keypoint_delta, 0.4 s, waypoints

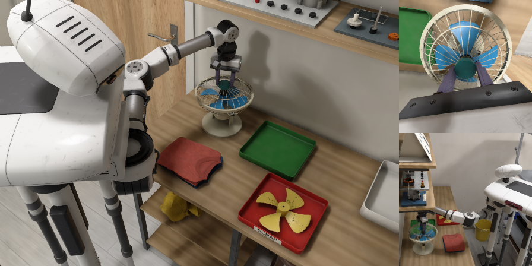R 104 838 1178, 1 100 0, -96 1 26, 46. Base. Camera 1059, 0 69 73, 100 0 0

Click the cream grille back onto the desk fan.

R499514500491500502510501497 B500500501
